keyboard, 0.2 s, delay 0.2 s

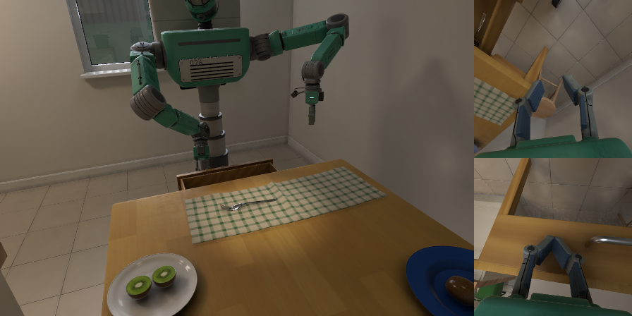R -175 640 1152, 8 74 -67, 99 0 11, 0. L 313 437 1252, 3 100 -9, 31 7 95, 33. Base. Camera 675, -2 44 90, 100 4 0

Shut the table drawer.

R> d15 f1 s47 k4
